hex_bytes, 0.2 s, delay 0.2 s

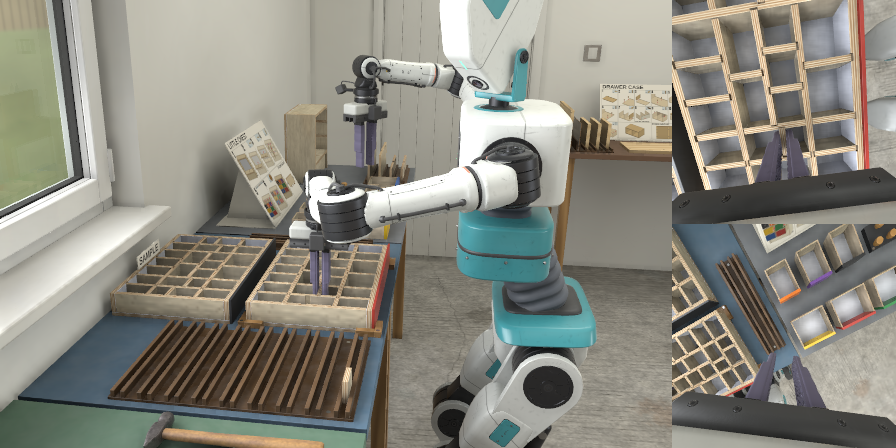R 82 427 1832, 0 100 0, 71 0 70, 30. L -34 630 1385, 0 100 0, 99 0 -16, 9. Base. Camera 666, 0 32 95, 100 0 0

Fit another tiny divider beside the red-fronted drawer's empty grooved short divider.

800800800800800800C44800800800800800800C21800800800
